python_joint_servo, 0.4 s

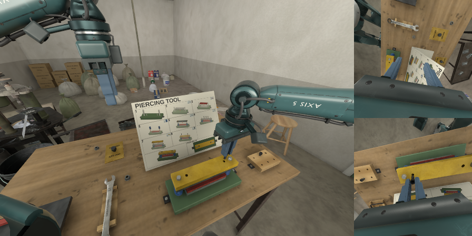R joints 108 28 -101 100 -74 85 -147, 439 -80 157, 0 0 -100, -60 80 0, 12. L joints 140 53 -103 102 -55 111 -3, 367 259 359, 0 0 -100, 82 57 0, 58. Torso joints 373. Base. Camera 116 21 473, 83 20 -53, 23 -97 0
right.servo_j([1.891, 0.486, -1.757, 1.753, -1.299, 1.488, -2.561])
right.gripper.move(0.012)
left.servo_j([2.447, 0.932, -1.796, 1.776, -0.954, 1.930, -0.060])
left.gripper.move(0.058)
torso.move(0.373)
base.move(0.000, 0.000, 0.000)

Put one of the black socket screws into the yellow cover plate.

right.servo_j([1.873, 0.487, -1.766, 1.755, -1.317, 1.474, -2.561])
right.gripper.move(0.000)
